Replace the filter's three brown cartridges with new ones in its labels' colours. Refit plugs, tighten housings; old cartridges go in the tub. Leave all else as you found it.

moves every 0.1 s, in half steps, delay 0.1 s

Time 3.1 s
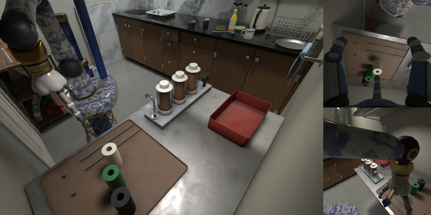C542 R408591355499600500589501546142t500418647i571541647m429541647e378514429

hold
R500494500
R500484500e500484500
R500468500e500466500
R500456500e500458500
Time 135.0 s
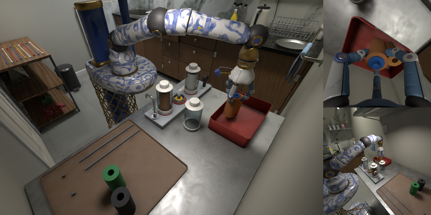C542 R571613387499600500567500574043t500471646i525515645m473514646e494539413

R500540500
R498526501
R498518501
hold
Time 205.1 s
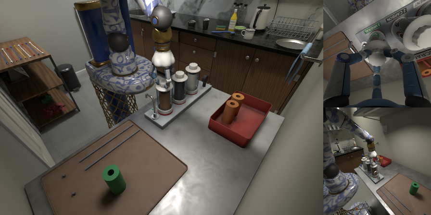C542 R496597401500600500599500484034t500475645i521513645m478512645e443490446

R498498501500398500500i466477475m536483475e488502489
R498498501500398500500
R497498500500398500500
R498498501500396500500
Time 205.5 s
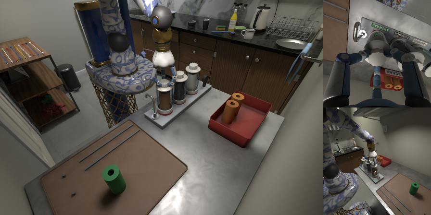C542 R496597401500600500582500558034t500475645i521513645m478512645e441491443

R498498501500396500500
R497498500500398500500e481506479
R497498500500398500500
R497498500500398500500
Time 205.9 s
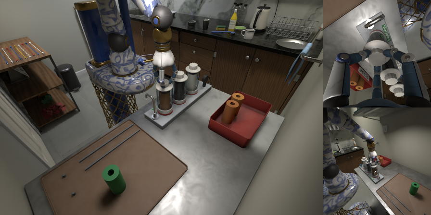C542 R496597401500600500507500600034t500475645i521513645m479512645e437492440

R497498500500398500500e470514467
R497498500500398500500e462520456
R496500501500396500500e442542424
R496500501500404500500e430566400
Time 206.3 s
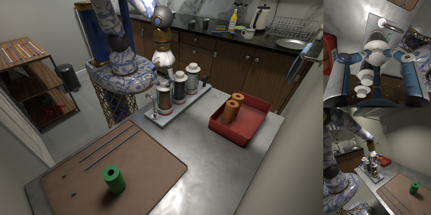C542 R496596401500600500435500576034t500475645i522513645m479512645e431495432

R496498498500442500500e452552431
R497498500500480500500
hold
hold
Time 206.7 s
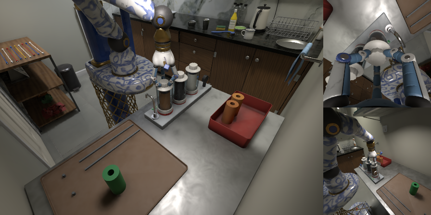C542 R496596401500600500408500539034t500475645i522513645m479512645e421504418

Rt500515494i481488490m520491490e495506493
Rt500501500i499500500m501500500e492510489
R496496498500508500500t500499500i501500500m499500500e492510489
R497498500500516500500t500499500i501501500m499501500e495506493
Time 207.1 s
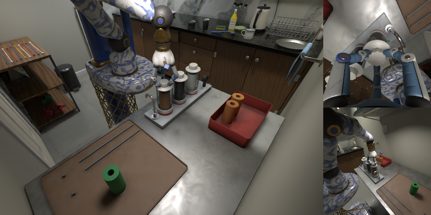C542 R496596401500600500408500538035t500473646i522513646m478512646e421505417

R497500500500532500500t500499499i501501499m499501499
R499502498500550500500t500499499i502502499
R500502500500576500500t500494500i506504500m494504500
R501500502501598502500t500492501i507504501m492505501e537458553
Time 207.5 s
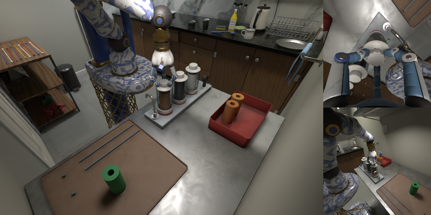C542 R495596401500600500419500559041t500471645i524514645m476514646e421504418

R500498500500606500500
R502498499500608500500t500498501m497502501
R500500500500608500500
R500500500500606500500
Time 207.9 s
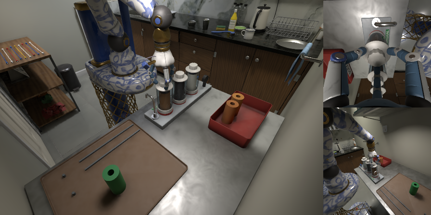C542 R495596401500600500484500599056t500463646i530517646m469518647e429496430

R501498502500608500500
R500498500500606500500
R500500500500606500500
R500500500500608500500
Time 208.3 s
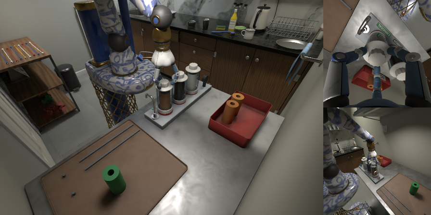C542 R495596401500600500562500579055t500464647i530518646m469518647e436492439

R500498500500606500500
R500498500500608500500
R500500500500608500500
R500500500500608500500
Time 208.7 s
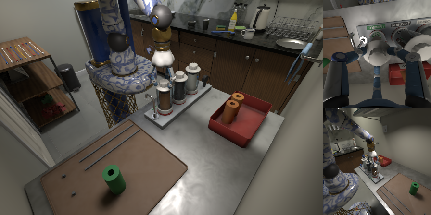C542 R495596401500600500600500508055t500464647i530518646m469518647e441490444

R500500500502608499500
R500500500502606499500
R500500500500606500500
R500500500500606500500
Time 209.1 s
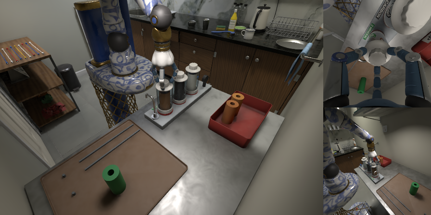C542 R495596401500600500580500440055t500464647i530518646m469518647e443490446

R500498500500608500500
R500498500500608500500
R502500499502608499500
R500500500502606499500
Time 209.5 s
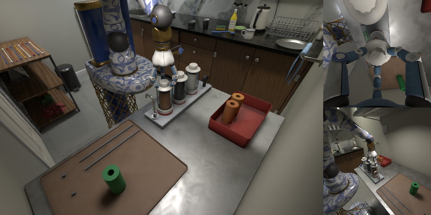C542 R495596401500600500500500400055t500464647i530518646m469518647e444490448

R500500500500606500500
R500500500500608500500
R500500500500608500500
R500498500500606500500e499500498
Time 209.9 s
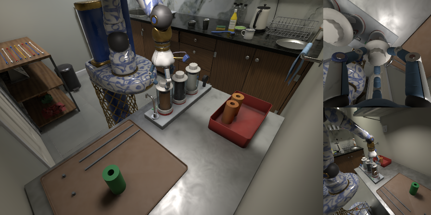C542 R495596401500600500426500432055t500464647i530518646m469518647e446490448

R500498500500606500500
R500500500500608500500
R501500502500608500500
R500500500500602500500
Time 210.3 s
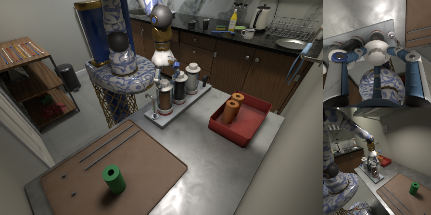C542 R495596401500600500400500507055t500464647i530518646m469518647e446489449

R500500500500562500500
hold
R500498500500502500500
hold
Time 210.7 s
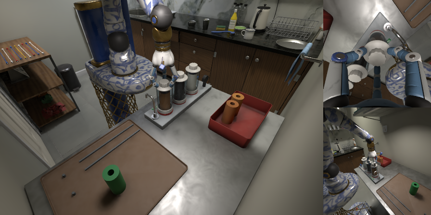C542 R495596401500600500415500553055t500464647i530518646m469518647e446489449

hold
R500500500
R500500500500498500500t500506500i496497501m505497500
R500500500500496500500t500512500i491495501m510494500
R500500500500484500500t500512500i490494500m511494500
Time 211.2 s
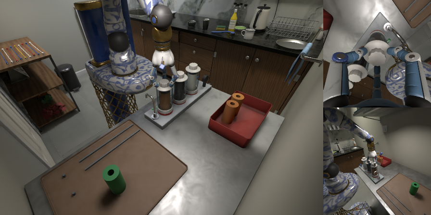C542 R495596401500600500415500553051t500467647i529517647m471517647e446489449

R500500500500464500500t500504499i495497498m506497498
R500500500500440500500t500512494i484491492m516491492
R500500500500416500500t500524487i472483482m529483481
R500498500500400500500t500531483i465479475m536479474
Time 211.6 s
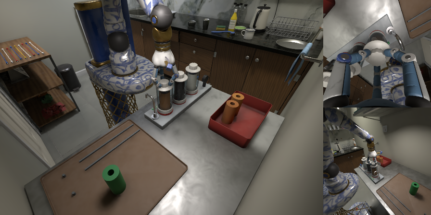C542 R496596401500600500402500520036t500474646i522513646m477513646e446489449

R498498501500396500500t500529484
R498498501500396500500
R498498501500396500500
R498498501500394500500e491502494
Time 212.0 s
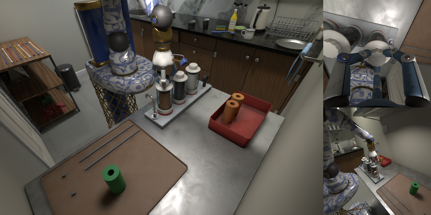C542 R496596401500600500412500453034t500475645i521512645m478512646e446490448

R497498500500396500500
R497498500500396500500
R499498498500396500500
R499498498500396500500
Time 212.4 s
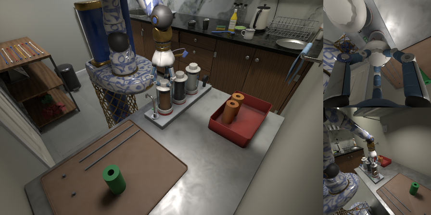C542 R496596401500600500472500404034t500475645i522512645m478513645e444490447

R497498500499396498500
R499498498500396500500
R499498498500396500500e490502490
R499498498500396500500
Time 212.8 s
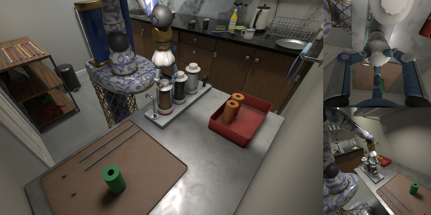C542 R496596401500600500558500418034t500475645i522512645m478513645e444490447

R499498498500396500500
R499498498500396500500
R499498498499396498500
R499498498500396500500e488502489
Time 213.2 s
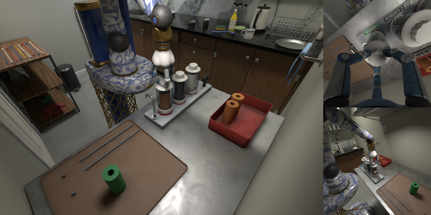C542 R495596401500600500599500485034t500475645i522512645m478513645e442490445

R499498498500396500500
R499498498500396500500e484504484
R500498500500398500500
R500498500500398500500
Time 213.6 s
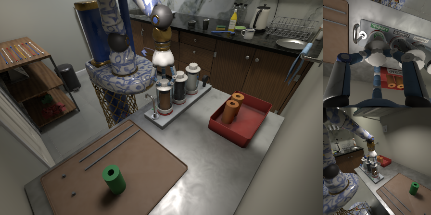C542 R495596401500600500586500552034t500476645i521512645m478513646e439491442

R500498500500396500500e476508476
R498498501500396500500
R497498500500396500500
R498498501500396500500
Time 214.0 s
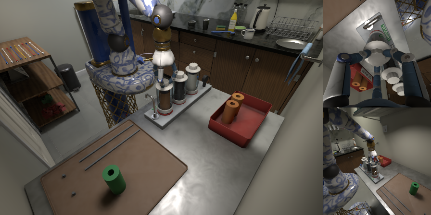C542 R496596401500600500524500597034t500476645i521512645m478513646e434493437

R498498501500396500500
R498498501500396500500
R498498501500396500500
R498500501500396500500e460542440
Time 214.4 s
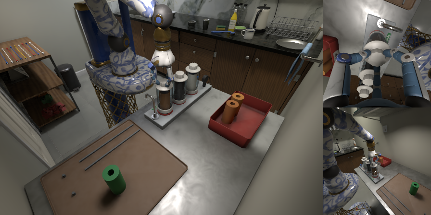C542 R496596401500600500447500585034t500475645i521512645m478512646e427497428

R497500502501396502500e451568415
R496496501501422502500e455576414
R499494498502464499500e475550449
hold
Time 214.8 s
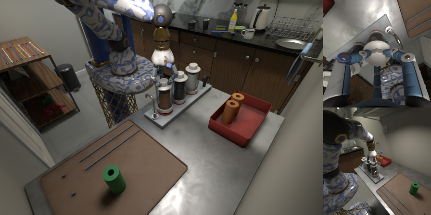C542 R495595401500600500403500525034t500476645i521512645m478513646e418510411

hold
R500498500
hold
hold
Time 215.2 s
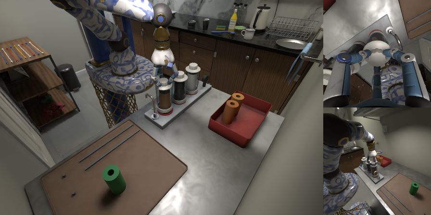C542 R495595401500600500403500524034t500476645i521512645m478513646e416513409

hold
R501476502500502500500e494510492
R501448502500506500500e490512492
R498422501500514500500e492494510
R500402500500522500500m534478474
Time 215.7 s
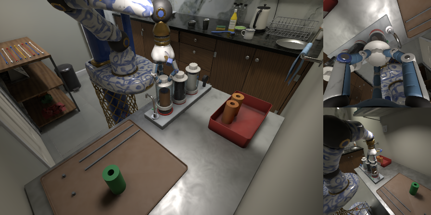C542 R495589401500600500404500526034t500476645i521512645m478513646e415514409

R501394502501526502500
R503396500501526502500
R506418498501522502500
R514440492500518500500
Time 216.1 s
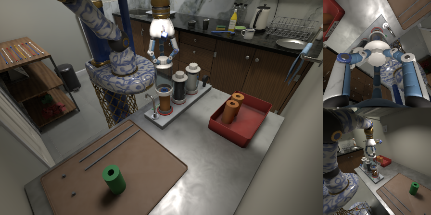C542 R496567401500600500410500543034t500475645i521512645m478512645e415508415

R536470478498518501500
R557494463498520501500
R572516452500522500500
R577532449500524500500
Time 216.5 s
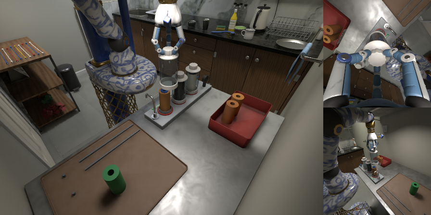C542 R503559396500600500417500556034t500475645i521512645m478512645e425505416

R573546451499526498500
R568556458499526498500
R554568465499524498500
R543580470497524500500
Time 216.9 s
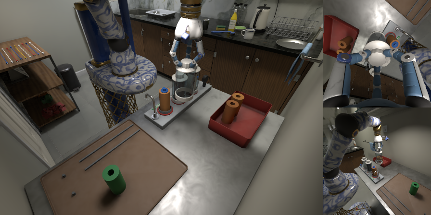C542 R517567387499600501428499569034t500475645i521512645m478512645e441510409

R531590478497526500500
R522596487499526498500
R513600491499526498500
R505596494499524498500
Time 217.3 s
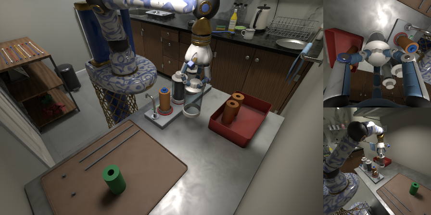C542 R526588381499600501444499583034t500475645i521512645m478512645e449517403

R503574498499518498500
R500550500499512498500
R498532501
R498520501
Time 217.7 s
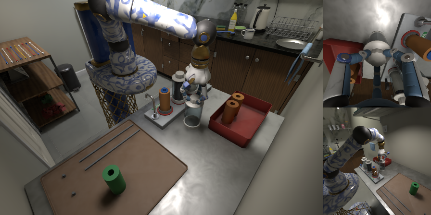C542 R527605380500600500457500590034t500475645i521512645m478512645e451521400

R500510500
hold
hold
R498498501500502500500t500522489i474484484m528483482
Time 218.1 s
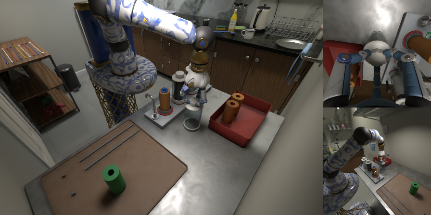C542 R527608380500600500457500590034t500475645i521512645m478512645e451522399

R498498501500504500500t500508497i490494496m510494496
R500498500500504500500t500499500i500500501m500500501
R500498500500504500500t500499500i501501500m499500500
R500500500500504500500t500499500i501501500m499501500
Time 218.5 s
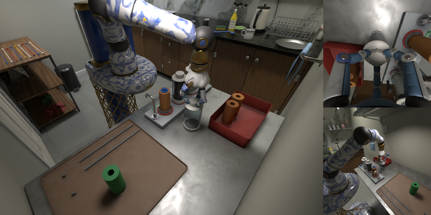C542 R527608380500600500459500591037t500473646i523513646m476513646e451522400

R500496500500504500500t500499499i501501499m499501499
R498478501500504500500t500495500i505503500m495503500
R496456505500506500500t500487500i512507500m489506500
R485440510500514500500t500488501
